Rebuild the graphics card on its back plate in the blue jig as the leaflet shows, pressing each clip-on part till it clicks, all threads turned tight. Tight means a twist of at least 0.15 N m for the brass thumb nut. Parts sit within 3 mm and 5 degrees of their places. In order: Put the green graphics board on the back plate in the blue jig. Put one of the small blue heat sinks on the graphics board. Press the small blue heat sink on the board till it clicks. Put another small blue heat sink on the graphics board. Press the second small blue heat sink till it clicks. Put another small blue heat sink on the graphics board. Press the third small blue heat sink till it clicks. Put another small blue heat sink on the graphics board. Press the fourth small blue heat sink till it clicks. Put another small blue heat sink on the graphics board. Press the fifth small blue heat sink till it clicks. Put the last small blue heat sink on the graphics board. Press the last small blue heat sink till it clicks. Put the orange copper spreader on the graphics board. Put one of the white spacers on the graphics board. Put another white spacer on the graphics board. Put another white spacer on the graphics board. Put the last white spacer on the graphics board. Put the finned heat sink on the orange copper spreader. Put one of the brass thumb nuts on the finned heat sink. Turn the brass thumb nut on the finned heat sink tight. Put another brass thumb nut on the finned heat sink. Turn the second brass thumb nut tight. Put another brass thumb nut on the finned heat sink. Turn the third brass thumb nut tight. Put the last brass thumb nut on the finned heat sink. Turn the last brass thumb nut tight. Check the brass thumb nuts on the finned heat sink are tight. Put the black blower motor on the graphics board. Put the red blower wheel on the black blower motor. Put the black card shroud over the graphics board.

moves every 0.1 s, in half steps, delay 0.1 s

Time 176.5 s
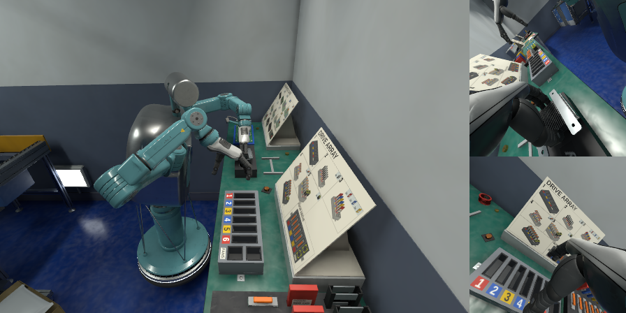C531 R492615412500600500598500482096t515488623i521606624m504606625e416599376 L505651509501600500493500600052t515486624i524419625m506419625e480612599

L505500605e452512572
L502500605e449512567
L502500605503502501500e448512561
L504500604e449510553
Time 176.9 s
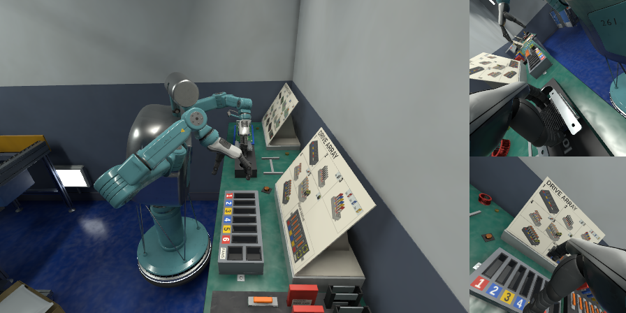C531 R492615412500600500598500482096t515488623i521606624m504606625e416599376 L505652531500600500495500600052t515486624i524419625m506419625e470615615

L504500604500502500500e447508550
L505500605500502500500e447506545
L505498605500504500500e449504540
L502498605
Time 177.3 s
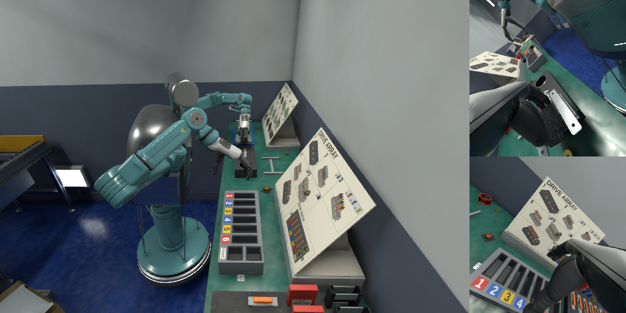C531 R492615412500600500598500482096t515488623i521606624m504606625e416599376 L506652555501600499497501600052t515486624i524419625m506419625e456618628

L502500605
L504500604503502501500
L504498604
L504498604501502502500
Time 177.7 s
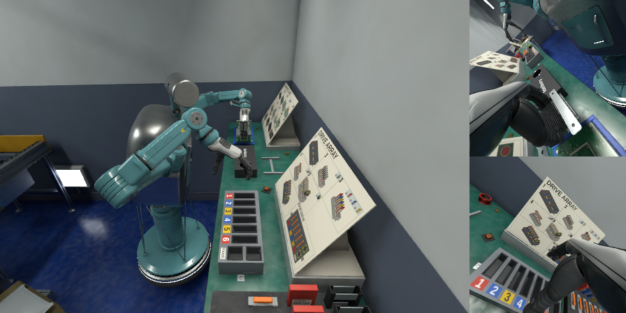C531 R492615412500600500598500482096t515488623i521606624m504606625e416599376 L507652577501600500499500600052t515486624i524419625m506419625e448619633

L502500605500502500500e477494512
L502500605e482492509
L504498604502502499500e491494505
L504498604503502501500e500496500
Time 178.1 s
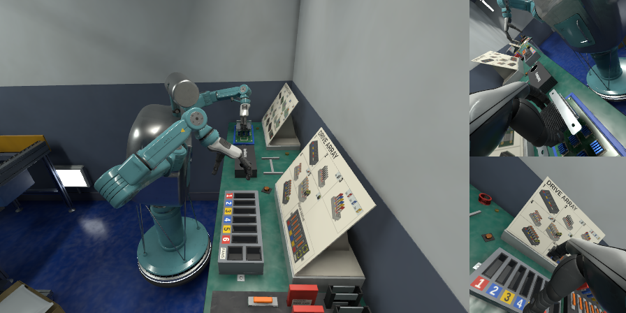C531 R492615412500600500598500482096t515488623i521606624m504606625e416599376 L508652596500600499500501600052t515486624i524419625m506419625e444618635

L504498604503502501500e507494496
L503504597503502501500e512494494
L503516584
L504528561502502499500
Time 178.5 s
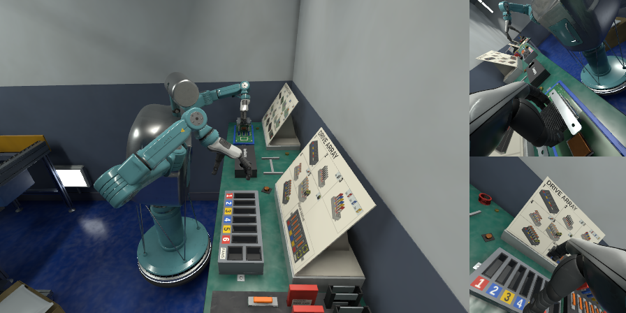C531 R492615412500600500598500482096t515488623i521606624m504606625e416599376 L508652618500600499502501600052t515486624i524419625m506419625e444618634

L503538532t501473494m500514497
L503532510
L500516500
hold
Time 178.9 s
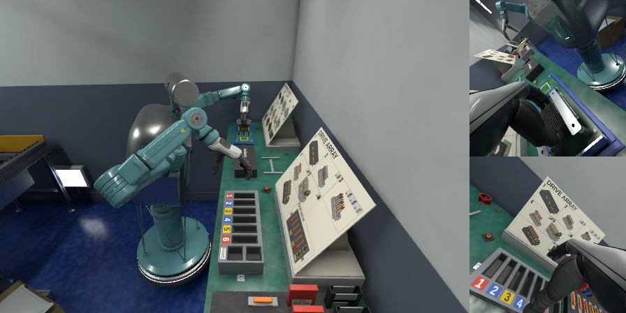C531 R492615412500600500598500482096t515488623i521606624m504606625e416599376 L509659626501600500503500600052t515486624i524419625m506419625e446620634

L500500500
hold
hold
L501506497
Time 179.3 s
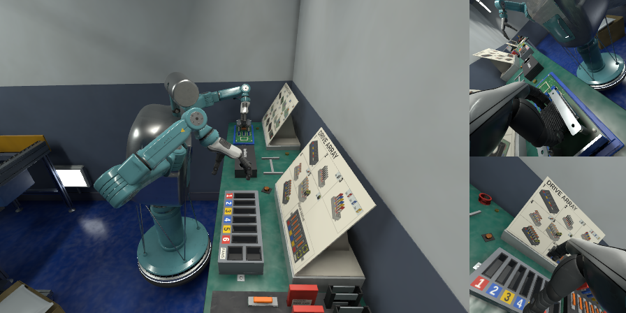C531 R492615412500600500598500482096t515488623i521606624m504606625e416599376 L509659626501600500502500600052t515486624i524419625m506419625e446620634

L500514496498500501500
L500516496
L501512497
L500506500
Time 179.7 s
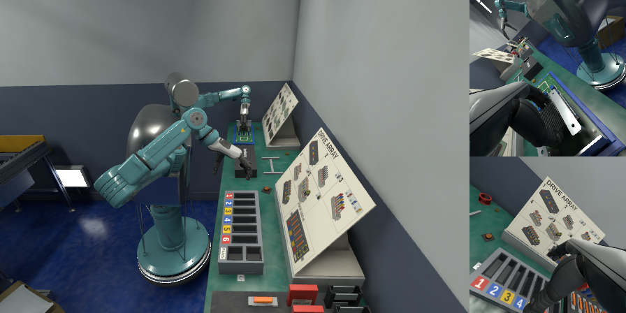C531 R492615412500600500598500482096t515488623i521606624m504606625e416599376 L509662626500600499502501600052t515486624i524419625m506419625e446621634

hold
hold
hold
L500502500
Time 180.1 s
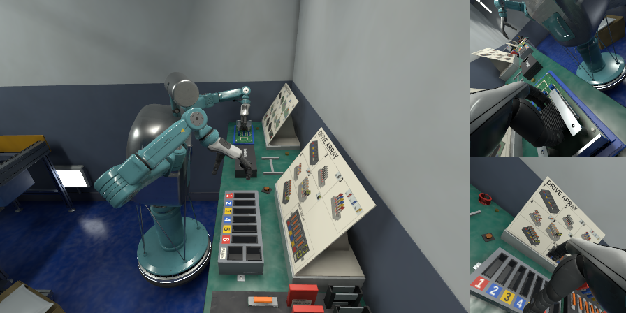C531 R492615412500600500598500482096t515488623i521606624m504606625e416599376 L509663626500600499502501600052t515486624i524419625m506419625e446621634

L500506500
L500508500
L500508500
hold
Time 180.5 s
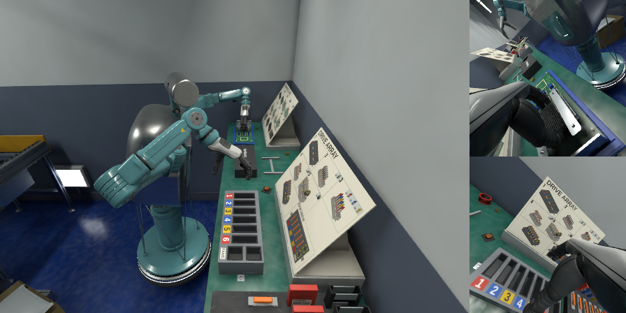C531 R492615412500600500598500482096t515488623i521606624m504606625e416599376 L509664626500600499502501600052t515486624i524419625m506419625e446622634

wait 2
L500500500t501486498i499507499m500507499
L500498500t501500500i500501500m500501500
Lt500501500i500499500m500499500
L500494500t500501500i500498500m500498500
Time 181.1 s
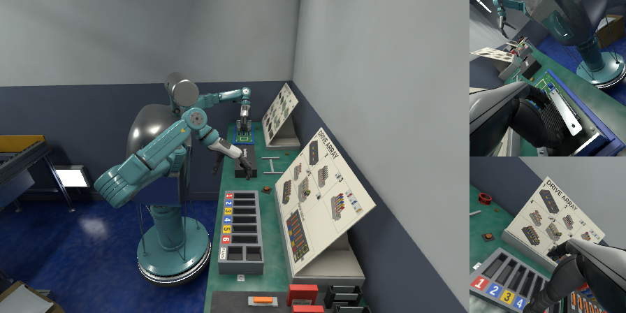C531 R492615412500600500598500482096t515488623i521606624m504606625e416599376 L509665626500600499502501600055t515488624i524419625m506419625e446622634

L500480500t500501500i500497500m500497500
L500464500t500502500i500497500m500497500
L499458498t500508500i500493500m500493500
L500460500t500506500i500496500m500495500
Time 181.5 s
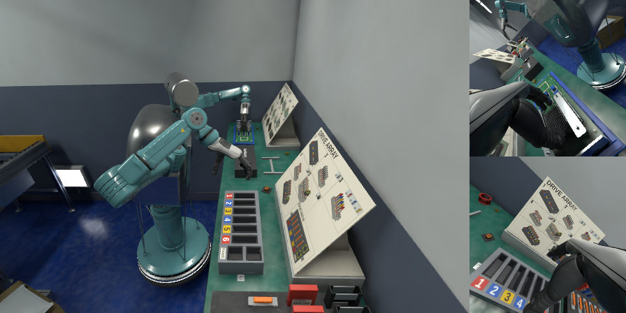C531 R492615412500600500598500482096t515488623i521606624m504606625e416599376 L509659626500600499502501600060t515490624i524415625m507415625e446621633

L500474500m500497500
hold
hold
hold
L500482500500496500500t500494500i500505500m500506500
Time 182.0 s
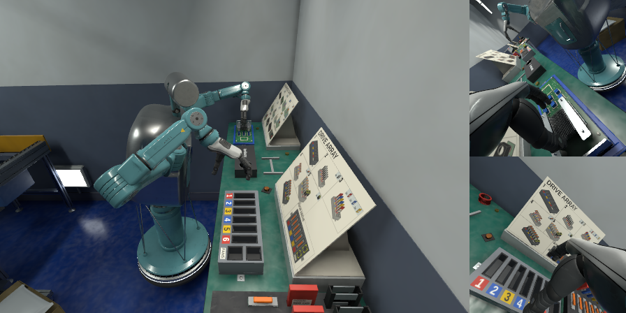C531 R492615412500600500598500482096t515488623i521606624m504606625e416599376 L509655626500600499502501600069t515495624i524412625m507411625e447619633

L503466501500490500500t500489500i500511500m500511500
L508466503500472500500t500488500i500512500m500512500e486482507
L513480504500452500500t500489500i500512500m500512500e467490515
L517490507500434500500t500490500i500505500m500505500e455496521
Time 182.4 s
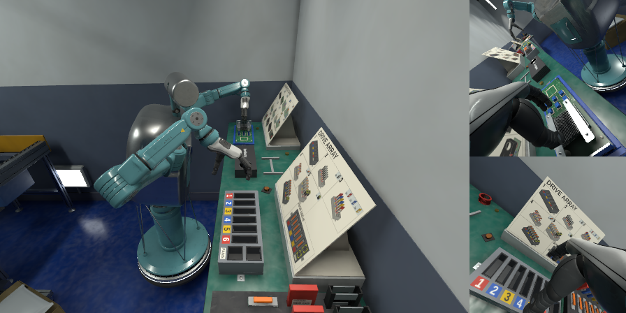C531 R492615412500600500598500482096t515488623i521606624m504606625e416599376 L510650626500600499493501600051t515487624i524421625m507420625e446617634

L522496507500426500500i500505500m500505500
L522500507499422498500t500497500i500504500m500504500
L522500507499420498500t500501500i500501500m500501500
L522500507499420498500t501494499i500504499m500504499
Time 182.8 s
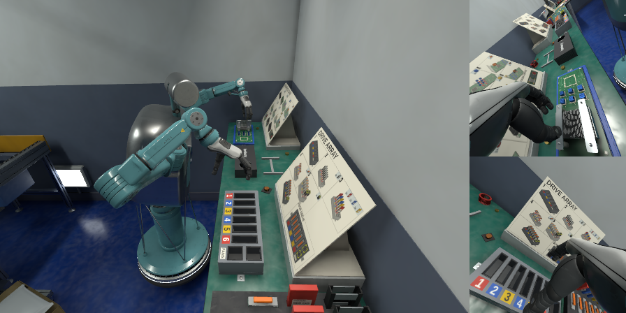C531 R492615412500600500598500482096t515488623i521606624m504606625e416599376 L514649627500600500445500584035t515477625i524428625m507428625e436617638

L523500506500420500500t500498500i500501500m500501500
L522502507500420500500t500495499i500503499m500503499
L522500507499420498500t500501500i500499500m500500501
L522500507499420498500
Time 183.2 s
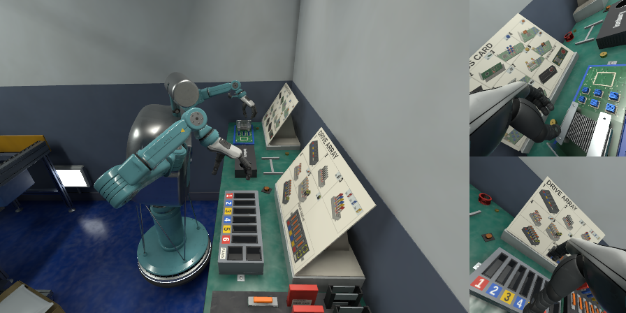C531 R492615412500600500598500482096t515488623i521606624m504606625e416599376 L518649629500600500408500540030t515475624i524431625m507430625e428617640

L523500506500420500500i500499501e508490498
L522498504500420500500e522488495
L522498504500420500500m500500499e534488491
L522500507500420500500
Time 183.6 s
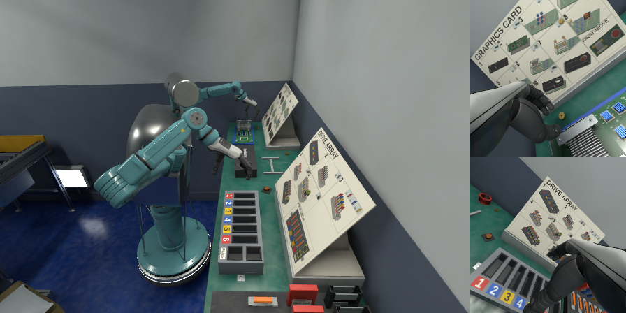C531 R492615412500600500598500482096t515488623i521606624m504606625e416599376 L523649630500600500401500484031t515476624i524430626m507430626e429615640

L523500506502420499500
L522502507502420499500
L523502506500420500500
L522500507500420500500
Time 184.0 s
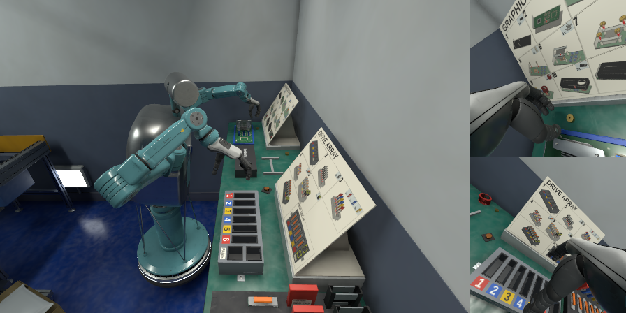C531 R492615412500600500598500482096t515488623i521606624m504606625e416599376 L527649631500600500426500433031t515476624i524430626m507430625e440614636

L522504507500422500500e574490460
L519528506500432500500e566498462
L515550503500448500500
L508558503501470502500
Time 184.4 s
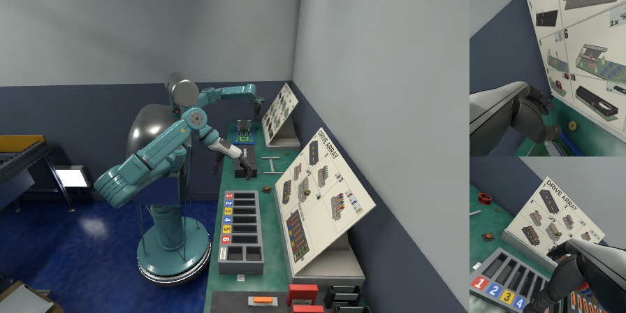C531 R492615412500600500598500482096t515488623i521606624m504606625e416599376 L532651633501600500471500404031t515476624i524430626m507430625e454613629

L503548501
L499528498500498500500
hold
L500500500
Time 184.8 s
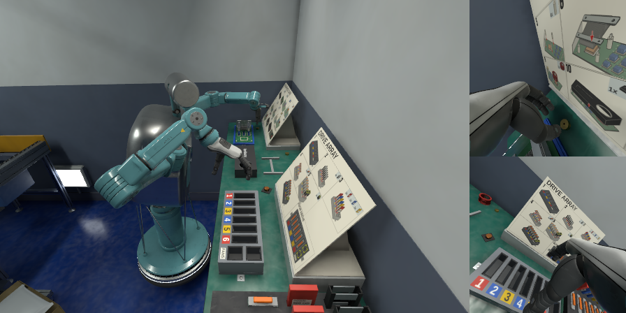C531 R492615412500600500598500482096t515488623i521606624m504606625e416599376 L533661633500600500485500401031t515476624i524430626m507430625e458617626

hold
hold
L502512499
L502524499
L502538499
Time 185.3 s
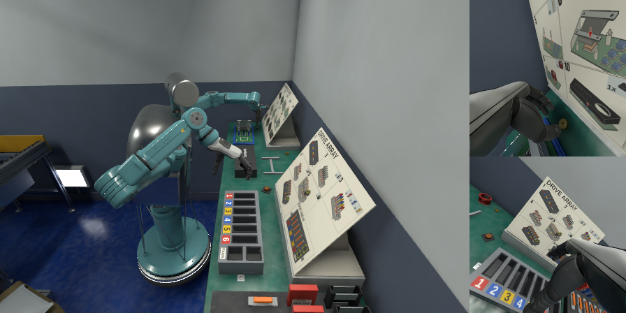C531 R492615412500600500598500482096t515488623i521606624m504606625e416599376 L533662633500600500484500401031t515476624i524430626m507430625e458617626

L502546499
L502542499
L500532500
L500516500
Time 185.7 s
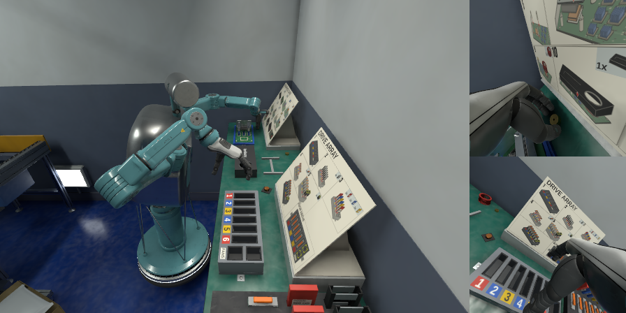C531 R492615412500600500598500482096t515488623i521606624m504606625e416599376 L533671633500600500484500401031t515476624i524430626m507430625e458621626

L500506500
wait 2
Lt500496500i500506499m500504500
hold
Li500506499m500504500
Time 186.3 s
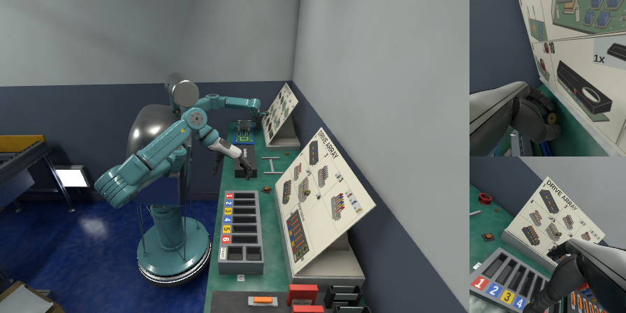C531 R492615412500600500598500482096t515488623i521606624m504606625e416599376 L533672633500600500484500401027t515474624i524433625m507432625e458622626

Lt500496500i500504500m500504500
Lt500496500m500504500
Lt500496500i500503500m500504500
Lt500495500i500504500m500504500
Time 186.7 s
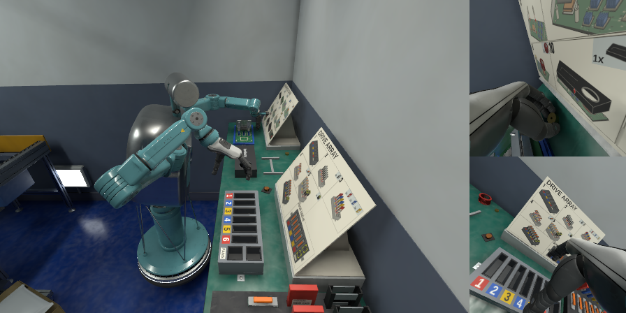C531 R492615412500600500598500482096t515488623i521606624m504606625e416599376 L533672633500600500484500401019t515471624i524438625m507437625e458622626

Lt500495500i500499500m500504500
Lt500499499m500505500
Lt500495499i499501500m500501500
Lt500492497i499504499m500502498
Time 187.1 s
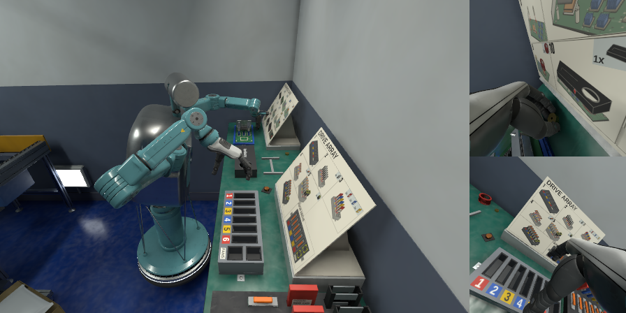C531 R492615412500600500598500482096t515488623i521606624m504606625e416599376 L533672633500600500484500401018t515471625i524438625m507440626e458622626

Lt500493499i500503500m500500499
Lt500494499m500501499
Lm500502499
Lt500494499i499503499
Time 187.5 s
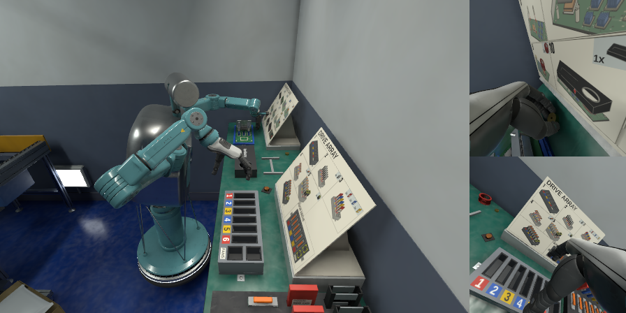C531 R492615412500600500598500482096t515488623i521606624m504606625e416599376 L533672633500600500484500401016t515470625i524439626m507439625e458622626

Lm499503499
L500496500t500492498i499504499m499504499
L500484500
L500464500
